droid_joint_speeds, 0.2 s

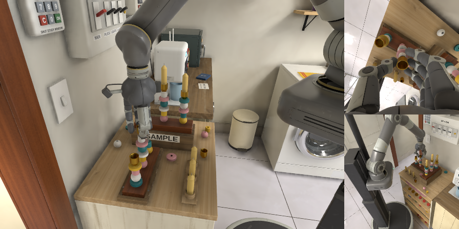R joints -52 40 -7 99 -6 49 51, 451 413 190, 0 0 -100, 92 -39 0, 24, tips 0 -22 176, 30 17 177, 0 25 178, -30 18 177. Torso joints 892. Base. Camera -43 728 564, 65 -59 -48, -66 -75 2

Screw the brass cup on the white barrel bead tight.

[-0.41, 0.05, -0.53, -0.01, 0.48, 0.05, 1.75, 0.94, 0.000, 0.000, 0.000, 0.000, 0.000, 0.000, 0.000, 0.000, 0.000, 0.000, 0.000, 0.000, 0.000, 0.000, 0.000, 0.00]
